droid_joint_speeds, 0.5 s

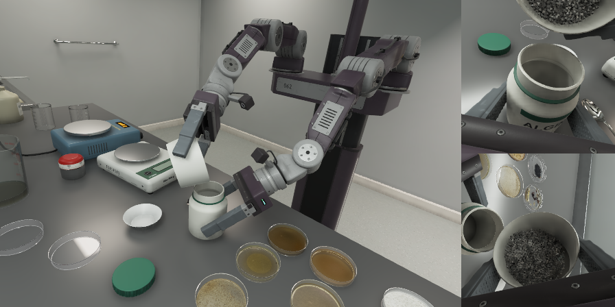R joints -15 79 40 53 11 25, 761 37 173, 74 35 -58, 47 35 81, 99. L joints -1 94 43 107 30 50, 719 55 36, 69 -48 -54, -57 -82 0, 82. Torso joints 830. Camera 1044 394 408, -69 -59 -41, -68 73 8

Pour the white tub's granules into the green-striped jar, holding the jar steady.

[0.02, -0.02, 0.15, 1.28, 0.03, -1.51, 0.13, 0.00, 0.00, 0.00, 0.00, 0.00, 0.00, 0.28, 0.000]
